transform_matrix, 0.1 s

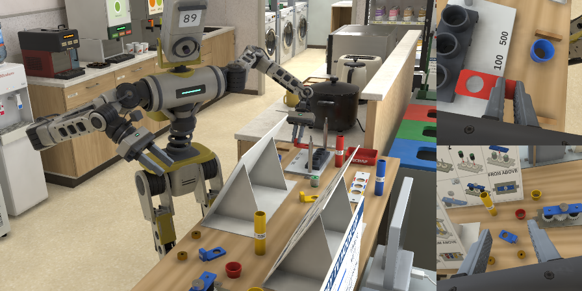R 476 -290 290, 62 50 -60, 63 -77 0, 51. L 120 486 72, 31 -51 -80, -85 -52 0, 13. Base. Camera 1538 -762 804, -79 48 -37, 53 85 -4
right matrix: 0.463 0.633 0.620 0.476 0.382 -0.774 0.505 -0.290 0.800 0.003 -0.600 0.290; gripper: 0.051
left matrix: 0.418 -0.853 0.313 0.120 -0.685 -0.522 -0.508 0.486 0.597 -0.002 -0.803 0.072; gripper: 0.013
base: 0.000 0.000 0.000

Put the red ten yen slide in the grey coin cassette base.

right matrix: 0.463 0.633 0.620 0.476 0.382 -0.774 0.505 -0.290 0.800 0.003 -0.601 0.290
left matrix: 0.419 -0.852 0.314 0.121 -0.685 -0.523 -0.508 0.486 0.597 -0.002 -0.802 0.060; gripper: 0.000
